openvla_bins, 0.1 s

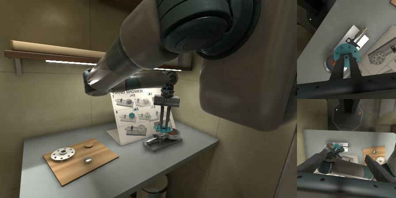R 80 -155 586, -7 97 21, -84 6 -53, 128. L 82 147 766, -8 97 21, -99 -9 5, 16. Base. Camera 406, 8 -97 -22

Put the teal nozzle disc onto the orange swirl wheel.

128 128 128 128 128 128 255 137 128 135 127 142 131 0 128 128 128
